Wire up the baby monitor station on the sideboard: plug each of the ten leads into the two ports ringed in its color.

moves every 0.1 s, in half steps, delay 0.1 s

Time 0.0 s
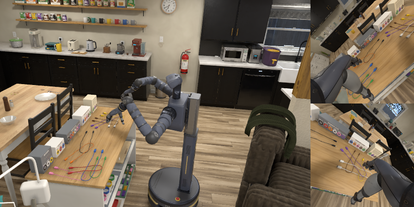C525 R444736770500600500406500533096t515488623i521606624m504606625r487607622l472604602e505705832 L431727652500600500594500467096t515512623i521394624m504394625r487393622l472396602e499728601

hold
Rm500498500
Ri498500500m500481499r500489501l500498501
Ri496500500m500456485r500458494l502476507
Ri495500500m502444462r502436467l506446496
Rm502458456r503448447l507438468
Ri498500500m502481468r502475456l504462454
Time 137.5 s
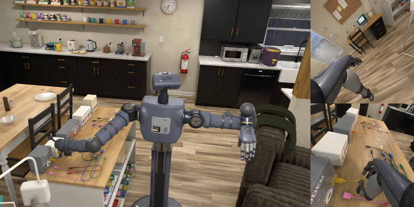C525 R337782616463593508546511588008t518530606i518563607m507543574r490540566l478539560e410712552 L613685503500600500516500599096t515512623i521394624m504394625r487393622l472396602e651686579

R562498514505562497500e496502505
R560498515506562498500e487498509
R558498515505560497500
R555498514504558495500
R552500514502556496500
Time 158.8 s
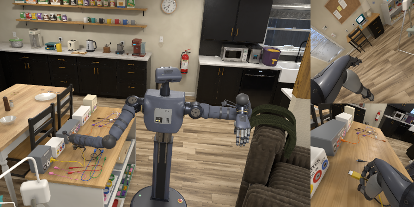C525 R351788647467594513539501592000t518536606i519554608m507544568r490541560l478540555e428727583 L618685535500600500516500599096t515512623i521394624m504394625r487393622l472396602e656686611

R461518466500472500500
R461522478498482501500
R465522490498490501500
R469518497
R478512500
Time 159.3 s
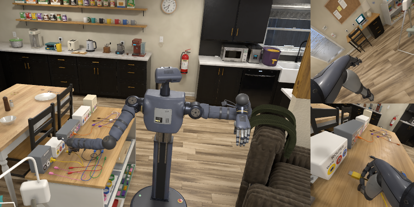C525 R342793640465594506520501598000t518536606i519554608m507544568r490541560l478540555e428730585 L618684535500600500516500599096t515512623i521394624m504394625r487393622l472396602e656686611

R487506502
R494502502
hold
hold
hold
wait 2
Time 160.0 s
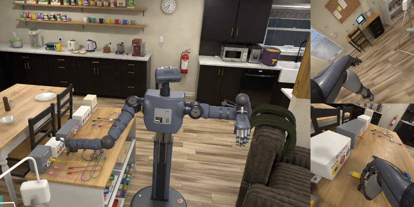C525 R339794640465594506520501598000t518536606i519554608m507544568r490541560l478540555e426731588 L618684535500600500516500599096t515512623i521394624m504394625r487393622l472396602e656686611

R500500500
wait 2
R489502502502500499500
R478504503502498496500
R471504503504498495500
R468502502
R473500503502500499500
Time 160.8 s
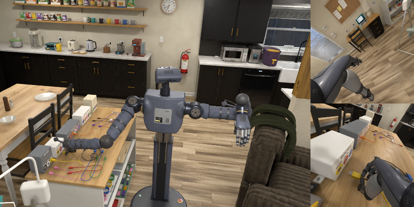C525 R335795640467594507520499598000t518536606i519554608m507544568r490541560l478540555e422731591 L618685535500600500516500599096t515512623i521394624m504394625r487393622l472396602e656686611

R481500503e479492512
Re486492504
R497500499
R500500500
hold
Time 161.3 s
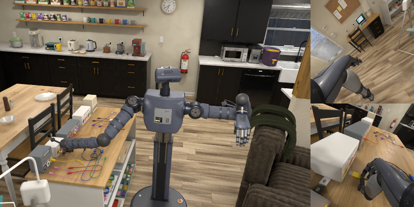C525 R331795641468594508520498598000t518536606i519554608m507544568r490541560l478540555e418730593 L618684535500600500516500599096t515512623i521394624m504394625r487393622l472396602e656686611

hold
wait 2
R495498503
R491498504503500501500
R491498504
R491500501500500500500
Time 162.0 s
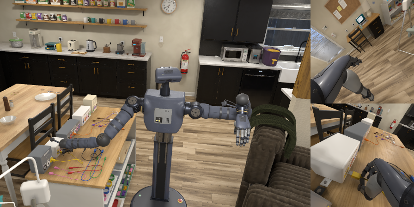C525 R330795641467594509520497598000t518536606i519554608m507544568r490541560l478540555e417730594 L618685535500600500516500599096t515512623i521394624m504394625r487393622l472396602e656686611

R491500501
R493500500
R494500502
R492500503
hold
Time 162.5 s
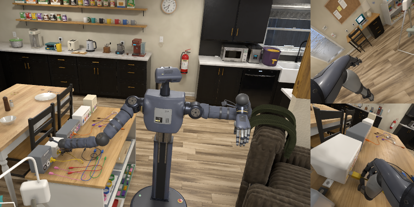C525 R328795641467594509520497598000t517536606i519554608m507544568r490541560l478540555e415730596 L618685535500600500516500599096t515512623i521394624m504394625r487393622l472396602e656686611

hold
Ri501497498
R497500499t501503499i501496498l500500499
R496500501t501504498i501495497m500500499r500501499
R491500501t501507497i501493496m500500498r500501498l500500498
R486500500t502509496i502491495m500500497r500501498l501501498
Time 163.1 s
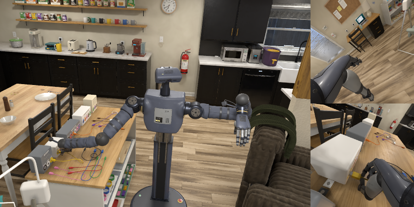C525 R327795641467594509520498598000t517536606i519553608m507544568r490541560l478540554e415730596 L618685535500600500516500599096t515512623i521394624m504394625r487393622l472396602e656686611

R483500499m500500497r500501497
R481498500l500501498
R477496498t500509496m500501498
R472496497
R466496499
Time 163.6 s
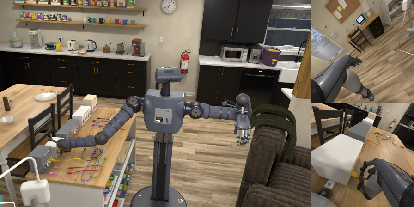C525 R326795642468594509521498598000t519537606i523553608m507544564r490543557l478542551e412730599 L619685535500600500516500599096t515512623i521394624m504394625r487393622l472396602e656686611

R461494502
hold
R463494503
R475496502
R485498503
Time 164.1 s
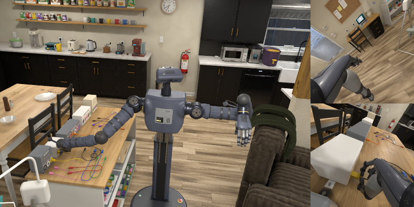C525 R326795642469595509522498598000t519537606i523553608m507545563r490543556l478542551e411730600 L620685535499600500516500599096t515512623i521394624m504394625r487393622l472396602e656686611

R492498503
R496498501
hold
hold
R500498500
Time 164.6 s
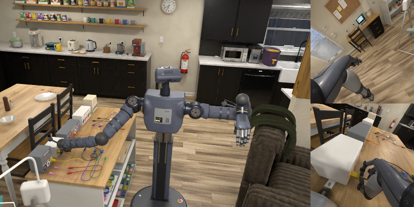C525 R326795642468594509521498598000t519537606i524553608m507545563r490543556l478542551e414731598 L618685535500600500516500599096t515512623i521394624m504394625r487393622l472396602e656686611

R506498498
R506498498
hold
hold
R504500499i497491494
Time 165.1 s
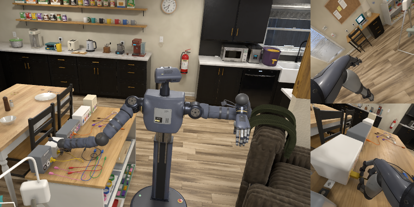C525 R326795642467594509520498598000t519537606i524553609m507545563r490543556l478542551e414731597 L617684535500600500516500599096t515512623i521394624m504394625r487393622l472396602e656686611

R502502499t499506497i496494495m500499502r500499502l500499501
Rt499498500i496503498m499498507r500497504l500499503
R504500499t499494500i497509499m499500508r500498508l501497506
R506494498t499493501i498510500m500501507r500499507l501498507
R508488497t499494500m500500506l501499505
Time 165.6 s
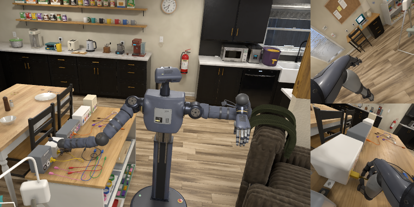C525 R327795642468594509520498598002t518534606i519558607m506544570r490540562l478539555e414731597 L618684535500600500516500599096t515512623i521394624m504394625r487393622l472396602e656686611

R512480497t500497500r500500502
R518472498m500499501r500500501l500500501e515484471
R530464495500498500500m500500501l500500501e525480462
R540462488500494500500t500501500e540480455
R541464478500484500500e549482451
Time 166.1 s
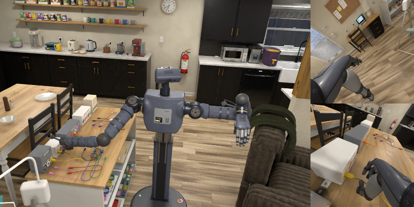C525 R332788640467594508519498598009t518530606i518564608m506544574r490540566l479539559e418728591 L618684535500600500516500599096t515512623i521394624m504394625r487393622l472396602e656686611

R540472469500474500500
R531482460500462500500m500500499
R524490453498452501500
R517496450498446501500
R513498451500444500500
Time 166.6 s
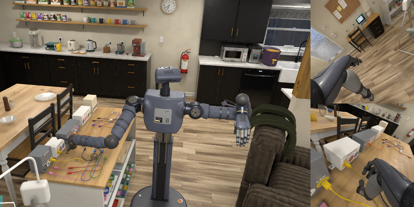C525 R340783630466594496486499599008t518531606i518564608m506544574r490540566l479539560e433724579 L618685535500600500516500599096t515512623i521394624m504394625r487393622l472396602e656686611

R507498450500444500500
R503500450498444501500
R497498452498446501500
R493498457500448500500
R492498459500452500500
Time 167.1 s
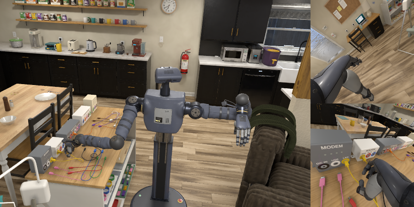C525 R342782616472594479440499580008t518531606i518564608m506544574r490540566l479539560e442722575 L618685535500600500516500599096t515512623i521394624m504394625r487393622l472396602e656686611

R494500466497458499500
R495500474497470499500
R497500485498482501500
hold
R499500498500498500500
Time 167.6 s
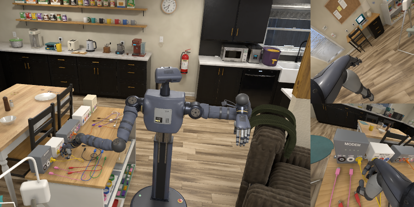C525 R341782609479593471420500560008t518531606i518564608m506544574r490540566l479539560e445730578 L618684535500600500516500599096t515512623i521394624m504394625r487393622l472396602e656686611

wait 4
R501500502
hold
hold
hold
B499500500
B494500500
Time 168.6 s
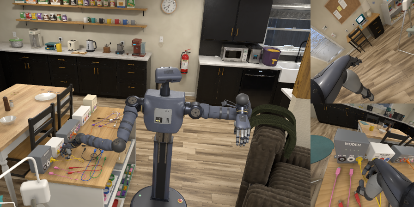C525 R341782609479593471420500560008t518531606i518564608m506544574r490540566l479539560e445730578 L618685535500600500516500599096t515512623i521394624m504394625r487393622l472396602e656686611

B487500500
B480500500
R500498507 B474500500
B468500500
B461500500
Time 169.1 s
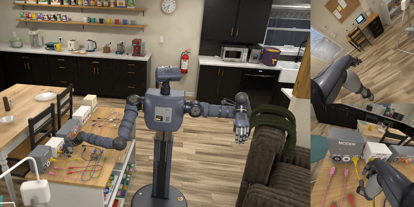C525 R342782617479593472420500560008t518531606i518564608m506544574r490540566l479539560e446730586 L619685543500600500516500599096t515512623i521394624m504394625r487393622l472396602e658686619

B456500500
B451500500
B446500500
B440500500
B437500500
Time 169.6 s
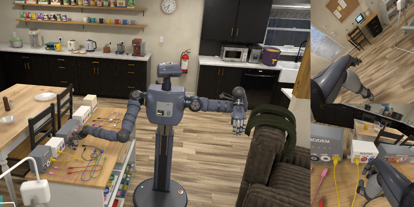C525 R346782640479594472420500560008t518531606i518564608m506544574r490540566l479539560e450730610 L623685566500600500516500599096t515512623i521394624m504394625r487393622l472396602e661686643

B434500500
B431500500
B428500500
B427500500
B426500500
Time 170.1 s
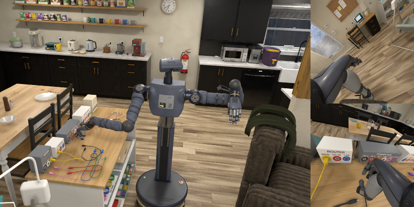C525 R352782676479593472420500560008t518531606i518564608m506544574r490540566l479539560e455730645 L629685602500600500516500599096t515512623i521394624m504394625r487393622l472396602e667686678

B425500500
B425500500
B427500500
B428500500
B430500500
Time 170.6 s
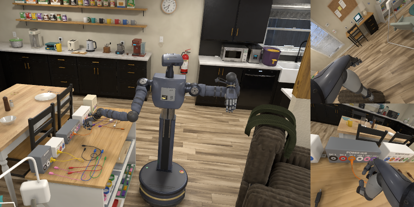C525 R358782715479593471420500560008t518531606i518564608m506544574r490540566l479539560e462730684 L635684641500600500516500599096t515512623i521394624m504394625r487393622l472396602e674686717

B433500500
B436500500
B439500500
B444500500
B449500500
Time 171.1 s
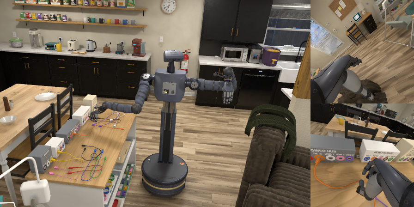C525 R364782750479593471420500560008t518531606i518564608m506544574r490540566l479539560e467730719 L641684676500600500516500599096t515512623i521394624m504394625r487393622l472396602e679686752

B454500500
B459500500
B466500500
B472500500
B478500500
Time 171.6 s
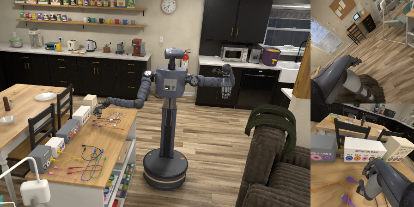C525 R367782774479593471420500560008t518531606i518564608m506544574r490540566l479539560e471730743 L645684700500600500516500599096t515512623i521394624m504394625r487393622l472396602e683686775

B485500500
B492500500
hold
hold
hold
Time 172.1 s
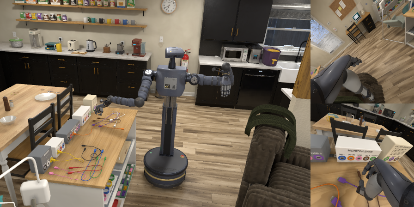C525 R369782781479593471420500560008t518531606i518564608m506544574r490540566l479539560e472730750 L646684707500600500516500599096t515512623i521394624m504394625r487393622l472396602e684686782

hold
hold
R496512493
R492528484
R488542474
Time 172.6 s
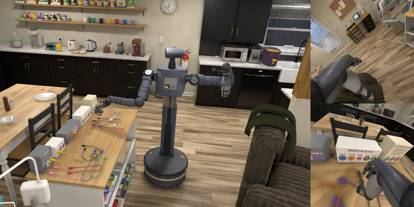C525 R368783780479593471420500560008t518531606i518564608m506544574r490540566l479539560e472730750 L646684706500600500516500599096t515512623i521394624m504394625r487393622l472396602e684686782

R485548469
R487544473
R490532481498498501500
R494518492
R498508497
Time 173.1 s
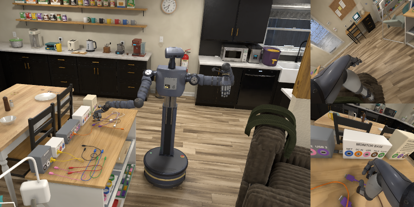C525 R365794773479593471420500560008t518531606i518564608m506544574r490540566l479539560e471733752 L646684706500600500516500599096t515512623i521394624m504394625r487393622l472396602e684686782

hold
hold
hold
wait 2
R498508497
R497518495
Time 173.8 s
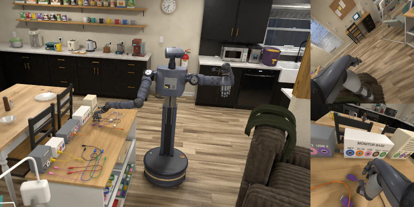C525 R365795772479593471420500559008t518531606i518564608m506544574r490540566l479539560e470733752 L646684706500600500516500599096t515512623i521394624m504394625r487393622l472396602e684686782

R494528494
R492532491
R493528493
R496522493
R497516495
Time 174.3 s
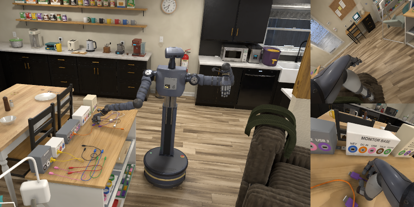C525 R363802771479593471419500559008t518531606i518564608m506544574r490540566l479539560e469735754 L646684706500600500516500599096t515512623i521394624m504394625r487393622l472396602e684686782

R498510497
hold
R500502500
Rt500504500i500496500
Ri500495500
Rt500504500
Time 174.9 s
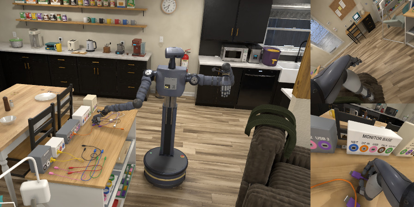C525 R363804770478593471420500559007t518532606i518563608m506544574r490540566l479539560e468735755 L646685706500600500516500599096t515512623i521394624m504394625r487393622l472396602e684686782

Ri501495500
Ri501495500
Rt500501500i501495500
Rt499502500i500495500
Rt500503500i500498500
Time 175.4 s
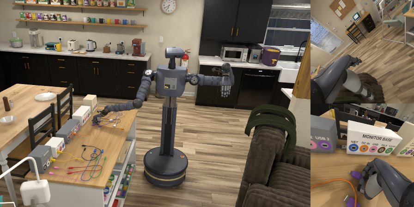C525 R363804770479593471420500559000t518536606i519555608m506544574r490540566l479539560e468736755 L646685706500600500516500599096t515512623i521394624m504394625r487393622l472396602e684686782

Rt500501499i500498499
Rt500502498i500497498m500500497r500500497l501500498
Rt500502498
R500494500t500502499m500500497r500500497l501500497
R500486500m500500497r500500497
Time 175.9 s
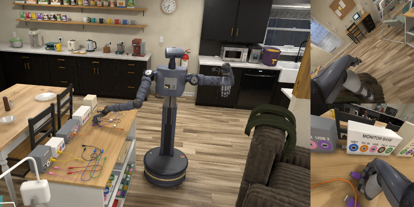C525 R363804770479593471420500559000t518536606i519554607m506544572r490540564l479539558e468736755 L646685706500600500516500599096t515512623i521394624m504394625r487393622l472396602e684686782

R497478499r500501498l500501498
R498474501m500500498
R500472500
R500472500
R500474500
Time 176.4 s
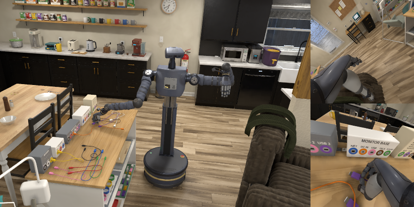C525 R363798770479593471420500559000t517536606i519553607m507544568r490541561l479540556e469733753 L646684706500600500516500599096t515512623i521394624m504394625r487393622l472396602e684686782

R500480500
R500488500
hold
R500498500
hold
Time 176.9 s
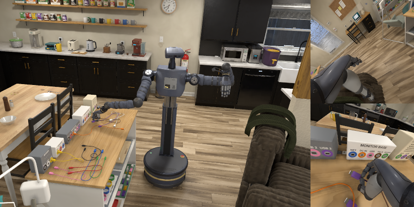C525 R363794770479593471420500559000t517536606i519553607m507544568r490541561l479540556e469732751 L646684706500600500516500599096t515512623i521394624m504394625r487393622l472396602e684686782

hold
hold
hold
R509488499496502501500
R519474497489502498500
R533450492478504495500
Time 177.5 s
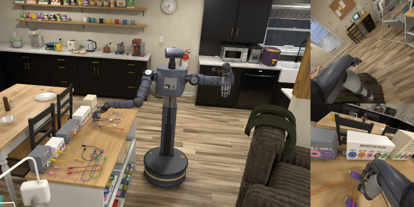C525 R364792770479593469420502560000t517536606i519553607m507544568r490541561l479540556e470731751 L645684706500600500516500599096t515512623i521394624m504394625r487393622l472396602e684686782

R546430489470506494500
R553414486463506495500r500500499l500500499
R555406485462504497500t501503499i501497499m500500499e523442466
R552402485460500500500m500500498r499501498l500501498e518440469
R549398484459498503500t501504498i501496498m500500497r499501498e508420468
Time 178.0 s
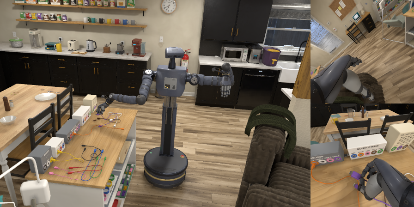C525 R377771765480580443423523560000t518536606i519553608m507544568r490541560l479540555e476721744 L646685706500600500516500599096t515512623i521394624m504394625r487393622l472396602e684686782

R543394486461496506500t500505498r500501497l500501498e497402471
R538392485463494510500i500495497m500501497l500501498e492394477
R532392486464494514500r500501498e496418486
R524388486465492516500t501506498i501494497m500501498l500501498e496438493
R519386485469490518500r499501499e498448497
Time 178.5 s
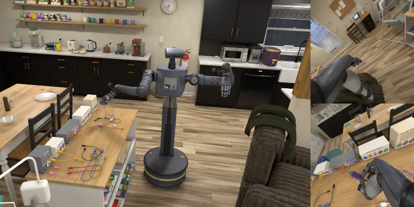C525 R387742761477554419418534546000t517537606i519553608m507545564r490542557l478542552e477698737 L646685706500600500516500599096t515512623i521394624m504394625r487393622l472396602e684686782

R514386488471490522500e494448499
R508386490474490522500
R504384492477490523500
R503384493479492523500
R501384494481494522500
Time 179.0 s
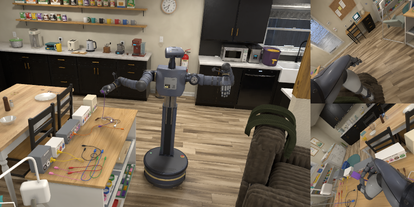C525 R390710757476528407409526531000t517537607i519553608m507545563r489543556l478542551e476684736 L646684706500600500516500599096t515512623i521394624m504394625r487393622l472396602e684686782

R499384496483494521500
R498384497483494521500
R497386499486496519500
R498386501487496516500
R501386502488498515500
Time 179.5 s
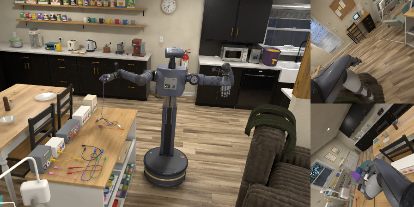C525 R389679756477511403404513524000t517537607i519553608m507545563r489543556l478542551e476672738 L646684706500600500516500599096t515512623i521394624m504394625r487393622l472396602e684686782

R502386503488498515500
R504386502490498514500e498478508
R505386504491498511500e496482508
R507386503492498510500
R509384506491498508500
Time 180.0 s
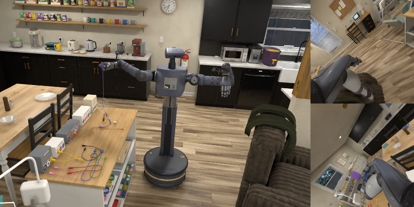C525 R390648757479499402402503521000t517537607i519553608m507545563r489543556l478542551e476663740 L646685706500600500516500599096t515512623i521394624m504394625r487393622l472396602e684686782

R510384508491500508500
R510382508494500509500
R512384507496502508500
R510386508494502506500e488476515
R511386505496502508500e462498511
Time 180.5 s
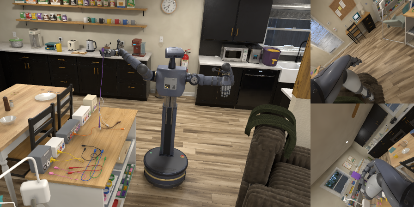C525 R393616759479492403402498521000t517537607i519553608m507545563r489543556l478542551e478650745 L646685706500600500516500599096t515512623i521394624m504394625r487393622l472396602e684686782

R509388503497504507500e444508510
R509388503497506507500e442504517
R513388506497506507500e440496525
R517392508498506508500e452484529
R516404506498506508500
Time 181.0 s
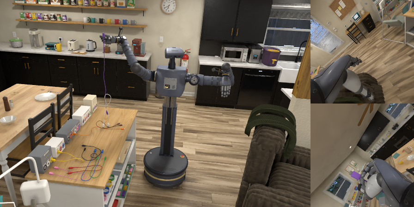C525 R396586760475490404404492526000t517537607i519553608m507545563r489543556l478542551e465649750 L645685706500600500516500599096t515512623i521394624m504394625r487393622l472396602e684686782

R513428506497506507500
R509452503
R504478499
R498494501498502501500
hold
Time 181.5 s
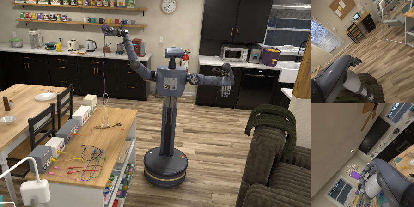C525 R399572761472488405405489529000t517537607i519553608m507545563r489543556l478542551e463643755 L646685706500600500516500599096t515512623i521394624m504394625r487393622l472396602e684686782

hold
hold
hold
hold
hold
